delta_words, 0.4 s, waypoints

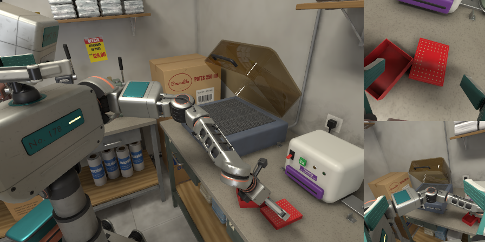R -272 79 441, 60 7 80, 80 1 -60, 144. L 280 651 567, 57 78 25, 42 -1 -91, 144. Camera 1613, -3 46 89, 100 7 0

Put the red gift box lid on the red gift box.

R right 0 open 1 L right 4 up 7 near 4 tipaway 1 cw 2 tipright 2
